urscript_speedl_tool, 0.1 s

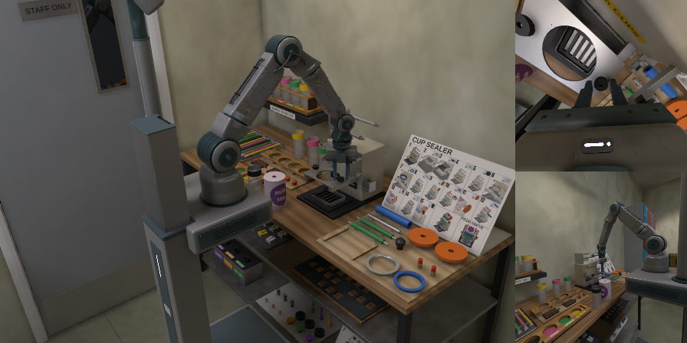R 257 876 1629, -1 100 0, 99 1 -17, 32. Base. Camera 1785, -3 46 89, 100 7 0

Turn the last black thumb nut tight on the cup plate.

speedl(in_tool([-0.003, 0.006, -0.002, 0.08, 0.00, -2.04]), a=5)
rq_move(180)
set_base([0.000, 0.000, 0.00])
